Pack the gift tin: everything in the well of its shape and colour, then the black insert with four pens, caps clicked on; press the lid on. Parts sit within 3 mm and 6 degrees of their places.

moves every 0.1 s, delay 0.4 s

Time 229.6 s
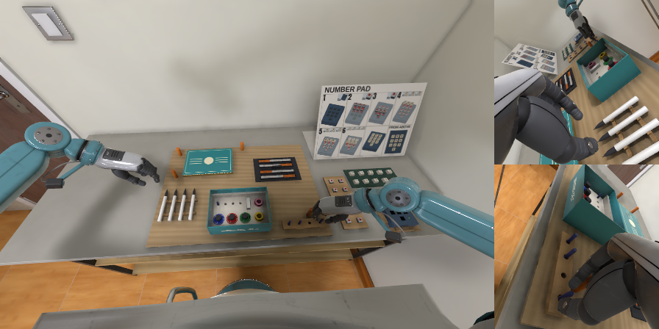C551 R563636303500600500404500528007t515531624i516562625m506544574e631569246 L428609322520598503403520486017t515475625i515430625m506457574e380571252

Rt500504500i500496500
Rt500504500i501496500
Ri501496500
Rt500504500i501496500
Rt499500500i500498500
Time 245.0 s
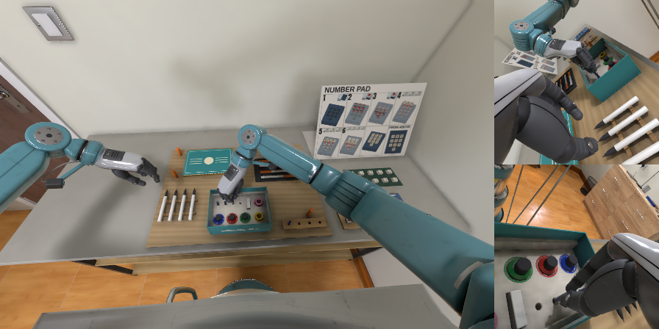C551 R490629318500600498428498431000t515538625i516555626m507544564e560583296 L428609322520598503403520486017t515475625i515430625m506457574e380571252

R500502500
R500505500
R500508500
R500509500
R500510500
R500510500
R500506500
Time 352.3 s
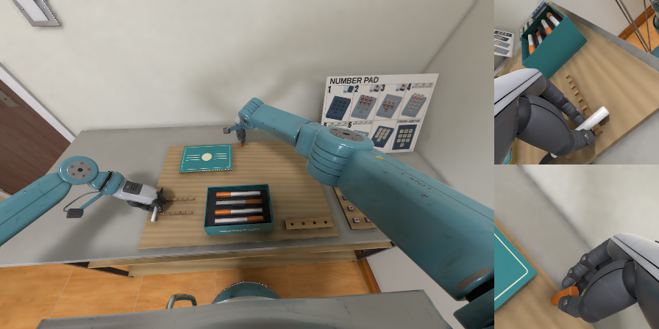C551 R496625385500600500476500597008t516532625i524556626m506556626e545560305 L428630309500600500400500493000t515464624i516443625m506456572e380574245

Rt501511497i499494498 Lm500500497
Rt501510497m499495498
Lm500500497
L499499500
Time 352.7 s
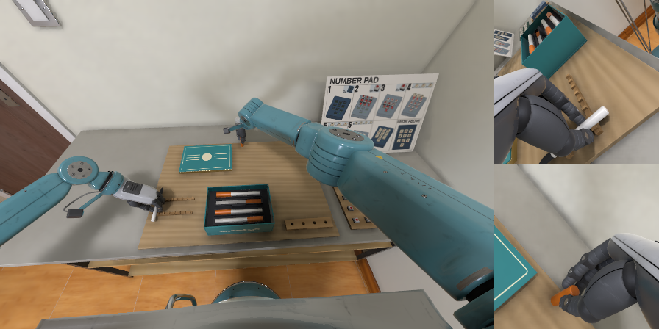C551 R496625385500600500476500597006t515535624i524556625m507556625e545560305 L428630309500600500400500493000t515464624i516443626m506456569e380574245

L499494500m500500497
L500489500
L501487499
L501487500m500499499
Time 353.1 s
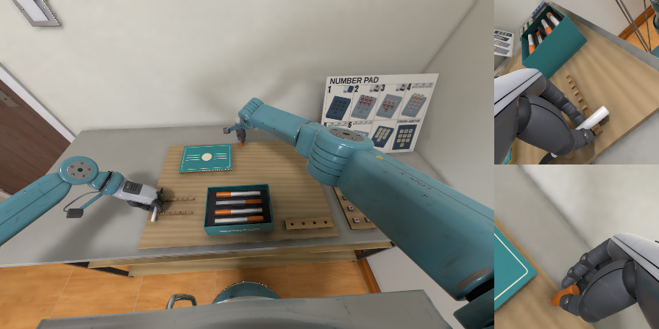C551 R496625385500600500476500597006t515535624i524556625m506556625e545560305 L428630309500600500400500493000t515464624i516443626m506456565e380574245

L506486503503502501500
L513485507507505501500
L521484512511507501500
L528484516514509501500
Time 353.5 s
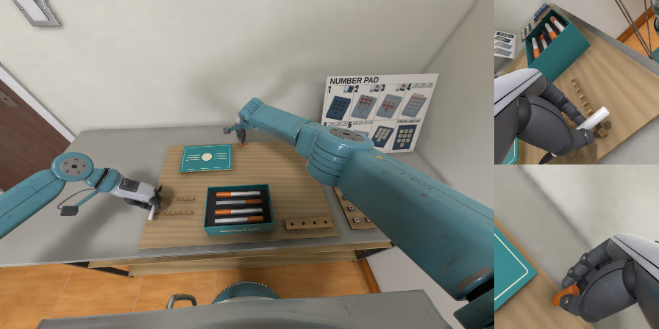C551 R496625385500600500476500597006t515535624i524556625m506556625e545560305 L428625309500600500400500493000t515464624i516443626m507456564e378572245

L533490518516510501500
R500499500 L536497520517510500500
R500494500 L537500521517509499500
R500489500 L537500522517509499500
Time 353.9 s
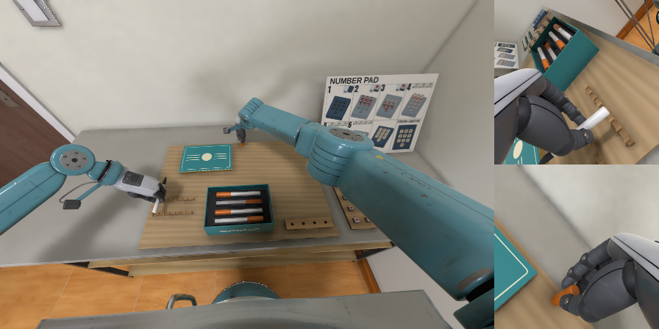C551 R496625385500600500476500597006t515535624i524556625m506556625e545560305 L437619314499599515400498502000t515464624i516443626m507455563e380573248

R500487500 L537500522517510499500
R500487500 L537501521517510499500
R503484498498499502500 L537501521517510499500
R507478495497499504500 L537502522516510498500
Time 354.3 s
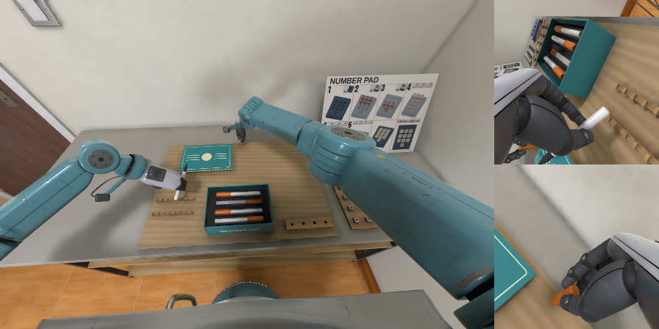C551 R496623385500600500476500597006t515535624i524556625m506556625e546559305 L452618324503592539401496516000t515464624i516443626m507455563e387580255

R510469492495498507500 L537502522516509496500
R512461490494498509500 L536501522516509495500
R513456489493497510500e536484504 L536501522516510495500
R515455487492497510500 L536501522516510495500
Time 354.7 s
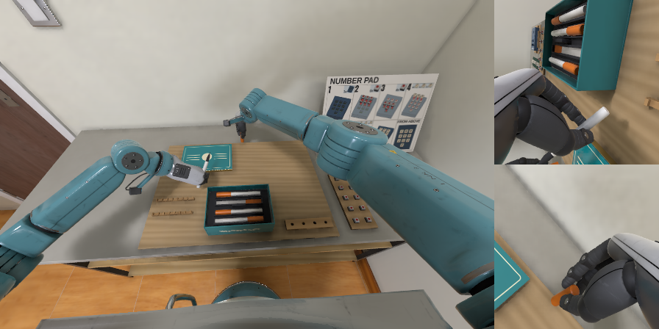C551 R498615384497600498475501597006t515535624i524556625m506556625e553557307 L468618334511580559405492529000t515464624i516443626m507455563e397586262

R519461483491496511500 L536502522516510494500
R524469478491496512500 L535503522516509494500
R527483474492497511500 L533506522516509494500
R526496474492498508500 L530510519514509495500
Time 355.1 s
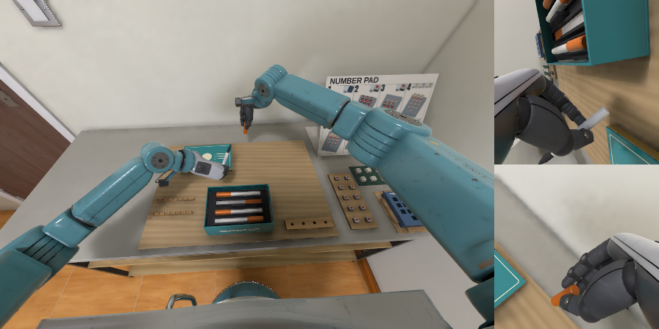C551 R503598379484598489471506595006t515535624i524556625m506556625e568552309 L484618345526564573409491541000t515464624i516443626m507455563e407590267

R517508481494498505500 L520516513510506496500
R506513489497499503500 L510519507506503497500
R500510494 L503514502
hold
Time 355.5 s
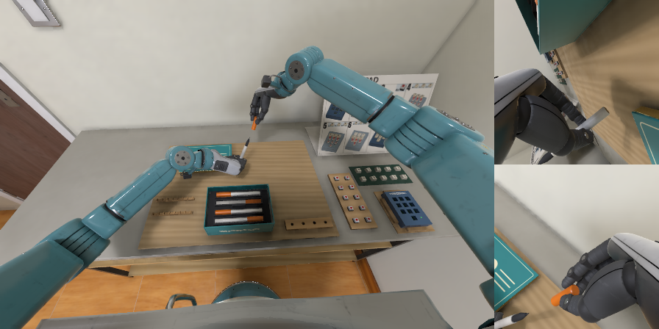C551 R513589369471593477466512593006t515535624i524556625m506556625e585553306 L499620354541544580415488551000t515464624i516443626m507455563e419593271

hold
R500501500
hold
hold
